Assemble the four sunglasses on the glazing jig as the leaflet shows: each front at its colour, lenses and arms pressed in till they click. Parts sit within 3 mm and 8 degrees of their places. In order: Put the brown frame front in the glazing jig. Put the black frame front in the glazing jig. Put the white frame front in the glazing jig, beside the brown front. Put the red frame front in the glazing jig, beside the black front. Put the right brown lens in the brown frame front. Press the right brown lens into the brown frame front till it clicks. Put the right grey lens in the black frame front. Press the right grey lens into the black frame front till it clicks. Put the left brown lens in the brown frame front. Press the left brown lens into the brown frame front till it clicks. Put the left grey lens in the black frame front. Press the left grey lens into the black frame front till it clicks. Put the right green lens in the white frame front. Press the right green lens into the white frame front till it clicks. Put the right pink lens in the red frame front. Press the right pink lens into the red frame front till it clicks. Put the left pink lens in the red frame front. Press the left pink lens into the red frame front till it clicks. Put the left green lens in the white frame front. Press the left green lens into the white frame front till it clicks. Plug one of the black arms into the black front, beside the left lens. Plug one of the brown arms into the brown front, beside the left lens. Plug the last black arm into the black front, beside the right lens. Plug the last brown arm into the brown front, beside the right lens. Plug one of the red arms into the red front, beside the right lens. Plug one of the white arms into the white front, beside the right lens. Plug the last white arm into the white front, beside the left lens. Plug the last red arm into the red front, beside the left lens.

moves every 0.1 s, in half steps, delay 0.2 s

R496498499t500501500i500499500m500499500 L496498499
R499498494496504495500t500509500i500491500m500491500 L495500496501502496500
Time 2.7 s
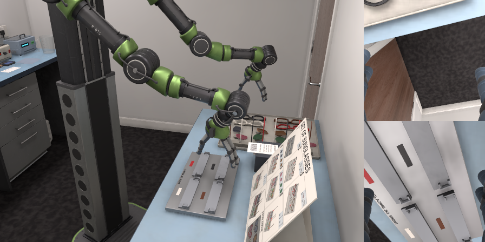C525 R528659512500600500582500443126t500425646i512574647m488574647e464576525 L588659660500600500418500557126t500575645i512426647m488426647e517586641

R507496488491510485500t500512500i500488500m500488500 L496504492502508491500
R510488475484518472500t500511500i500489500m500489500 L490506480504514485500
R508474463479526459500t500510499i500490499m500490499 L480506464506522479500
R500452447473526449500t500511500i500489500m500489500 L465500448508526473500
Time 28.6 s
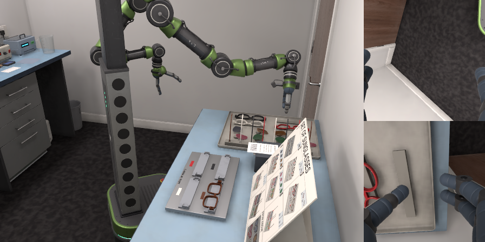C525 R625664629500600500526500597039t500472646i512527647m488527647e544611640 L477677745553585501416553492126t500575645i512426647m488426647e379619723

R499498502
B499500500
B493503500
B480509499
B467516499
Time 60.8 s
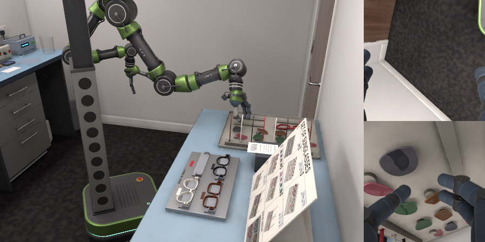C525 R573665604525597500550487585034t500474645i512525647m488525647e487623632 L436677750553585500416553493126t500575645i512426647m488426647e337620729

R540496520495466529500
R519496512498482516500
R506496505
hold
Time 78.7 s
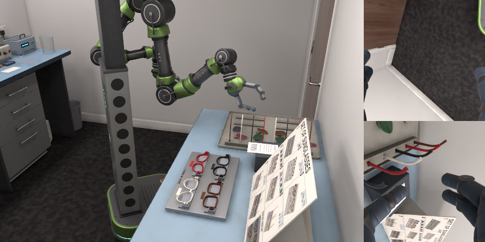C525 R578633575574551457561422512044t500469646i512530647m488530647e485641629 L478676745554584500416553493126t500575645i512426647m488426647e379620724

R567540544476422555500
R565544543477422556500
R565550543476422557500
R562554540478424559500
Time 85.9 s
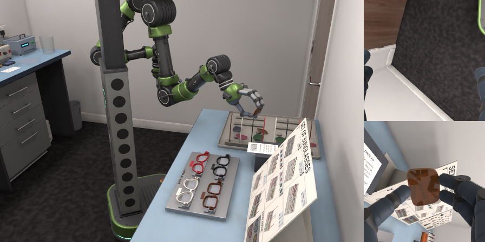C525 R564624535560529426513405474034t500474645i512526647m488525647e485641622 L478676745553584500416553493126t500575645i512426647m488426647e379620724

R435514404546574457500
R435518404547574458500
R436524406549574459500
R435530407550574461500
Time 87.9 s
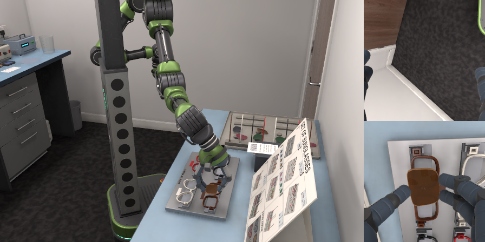C525 R520663470499600498403500526034t500474645i512526647m488525647e487604560 L478676744554584500416553494126t500575645i512426647m488426647e380620723

hold
hold
hold
hold
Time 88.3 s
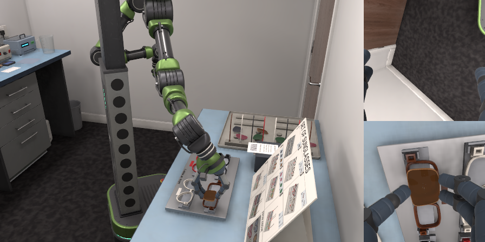C525 R519667470500600500404500529034t500474645i512526647m488525647e487604560 L478676744554584500416553493126t500575645i512426647m488426647e380620723

R502508501
R503516502
R503522502500502500500
R503520502
hold
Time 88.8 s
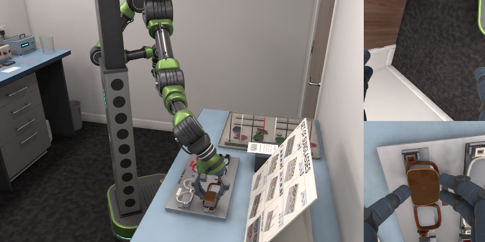C525 R520668470500600500404500529034t500474645i512526647m488525647e487603559 L478676744554584500416553494126t500575645i512426647m488426647e380620723

R500506503
hold
hold
Rt500503500m500496499
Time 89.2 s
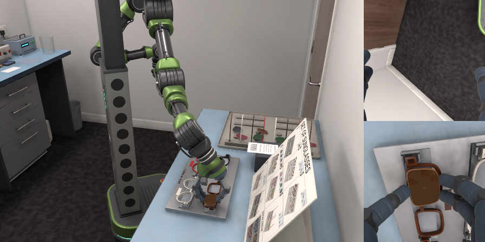C525 R520671470500600500404500529034t500474645i512526647m488525647e487603559 L478676744554584500416553494126t500575645i512426647m488426647e380620723

Rt500501500i500499500m500499500
Rt500499500i500501500m500501500
Rt500498500i500503500m500503500
Rt500498500i500503500m500503500
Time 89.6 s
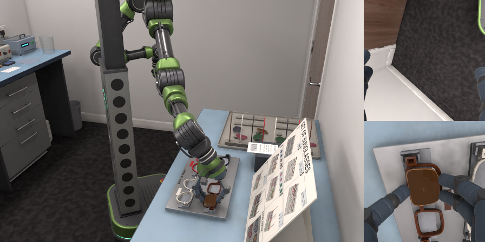C525 R520671470500600500404500529036t500473646i512526647m488525647e487603559 L478676744554584500416553494126t500575645i512426647m488426647e380620723

hold
Rm500502500
R499492502i500501500m500501500
R499488502
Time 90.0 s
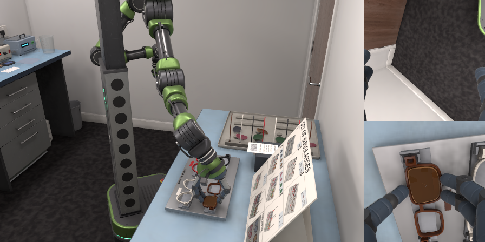C525 R520671470500600500404500529040t500471646i512528647m488528647e487603559 L478676744554584500416553494126t500575645i512426647m488426647e380620723

hold
R500492503
hold
hold
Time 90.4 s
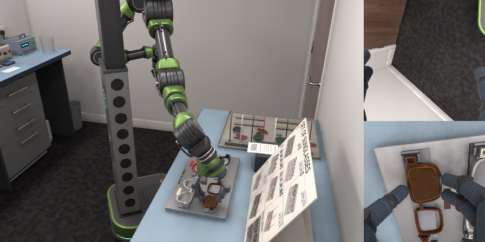C525 R520670470500600500404500529041t500471646i512529647m488529647e487603559 L478676744554584500416553494126t500575645i512426647m488426647e380620723

Ri500499500
hold
R506498499498500496500
R515496497497500488500
R526494492495500481500
R532492492492500474500
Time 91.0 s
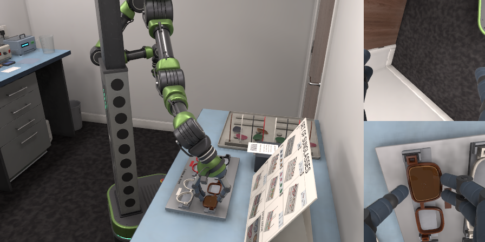C525 R521670469502600499404502529040t500471646i512528647m488529647e487603559 L478676744554584500416553494126t500575645i512426647m488426647e380620723

R527496491493500477500
R518506496
R508514499
R503518502
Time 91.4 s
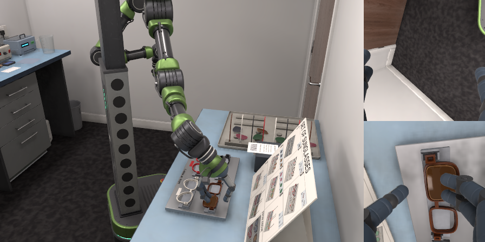C525 R526669468514599496405515529040t500471646i512528647m488529647e486603559 L478676744554584500416553494126t500575645i512426647m488426647e380620723

R500524503
R503528502
R503530502
R504530501i500502501m500501501
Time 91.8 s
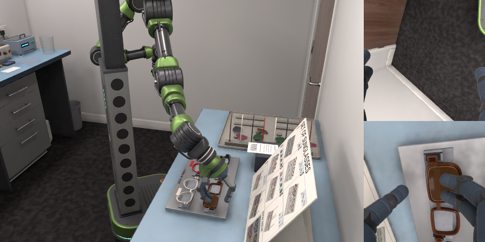C525 R525670467515599496406515529039t500471646i512527646m488527646e486601558 L477677745554584500416554493126t500575645i512426647m488426647e379620724

R503520502
R503506502
R503498502i500503502m500502502
R503498502
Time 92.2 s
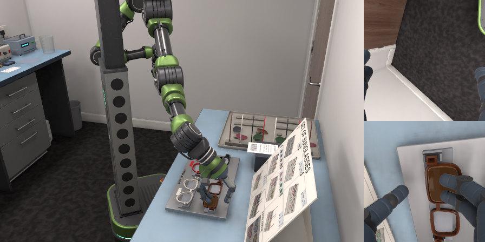C525 R525670467514599496406515529039t500471646i512527646m488528645e486601558 L477677745554584500416554493126t500575645i512426647m488426647e379620724

hold
R500500503m500500501
hold
hold
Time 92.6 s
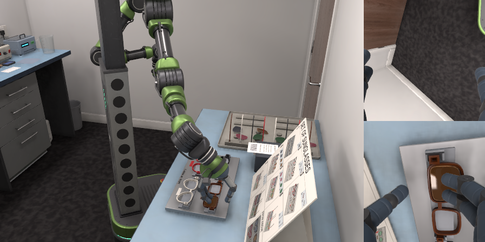C525 R526669467515599496406515529041t500471646i512529647m488530647e486602559 L478676744554584500416553494126t500575645i512426647m488426647e379620724

R500486503t500492500i500509500m500508500
R497472508498498499500i500511500m500509500
R487462530496490499500t500493500i500508500
R472462562490482500500i500502499m500502499
